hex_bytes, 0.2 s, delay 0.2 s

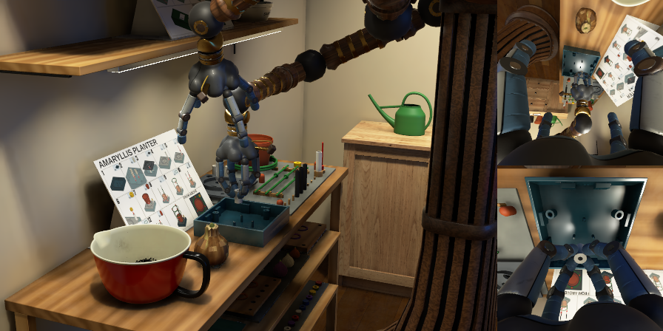R -31 656 1907, 1 100 1, -92 1 -38, 17, tips 0 -19 178, 19 0 178, 0 18 179, -17 0 179. L -74 376 1638, 8 92 39, -82 28 -50, 195, tips 0 110 179, 110 0 179, 0 -110 179, -110 0 179. Base. Camera 775, 0 29 96, 100 0 0

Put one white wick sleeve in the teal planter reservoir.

82781F828800800800FDD800800800800800800800800800800800800800800800800800800000800800800800800800800800800800800800800800800
